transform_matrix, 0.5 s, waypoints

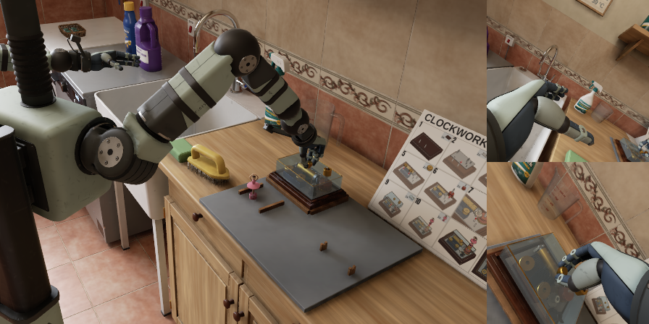R 558 -415 101, 7 0 -100, 98 -21 7, 11, tips 12 26 104, 20 49 106, 5 51 106, -9 36 48. L 534 201 271, 19 -97 -15, -98 -19 0, 81, tips 13 10 103, 18 -89 104, 3 -89 105, -11 -90 102. Base. Camera -514 -808 761, 75 42 -51, 50 -86 3
right matrix: 0.211 0.975 0.068 0.558 0.977 -0.212 -0.001 -0.415 0.014 0.067 -0.998 0.101; gripper: 0.011; thumb: 0.012 0.026 0.104; index: 0.020 0.049 0.106; middle: 0.005 0.051 0.106; ring: -0.009 0.036 0.048
left matrix: 0.033 -0.982 0.188 0.534 -0.145 -0.191 -0.971 0.201 0.989 0.005 -0.149 0.271; gripper: 0.081; thumb: 0.013 0.010 0.103; index: 0.018 -0.089 0.104; middle: 0.003 -0.089 0.105; ring: -0.011 -0.090 0.102
base: 0.000 0.000 0.000

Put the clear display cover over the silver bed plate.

right matrix: 0.220 0.973 0.068 0.554 0.975 -0.220 -0.006 -0.414 0.009 0.067 -0.998 0.101; gripper: 0.000; thumb: 0.013 0.033 0.102; index: 0.020 0.045 0.104; middle: 0.005 0.047 0.104
left matrix: 0.032 -0.982 0.188 0.534 -0.144 -0.191 -0.971 0.201 0.989 0.004 -0.147 0.271
